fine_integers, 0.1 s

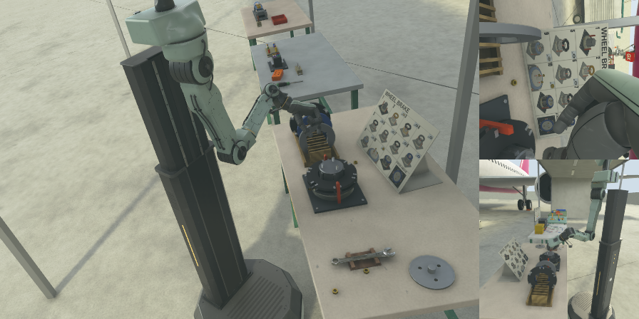R 212 465 236, 61 -31 -73, 40 92 -5, 11, tips 19 35 149, 21 77 150, 8 52 90, -13 49 80. Base. Camera 1037 -761 1156, -61 56 -56, 75 63 -19
21190,46503,23645,4658,23539,-2551,1053,1925,3495,14867,2075,7711,15006,833,5204,8950,-1345,4851,7965,0,0,0

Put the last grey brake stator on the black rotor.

20018,48371,23674,2718,24408,-2558,1063,1869,3439,14879,2062,7696,15005,828,5217,8900,-1344,4852,7974,-1,-1,1
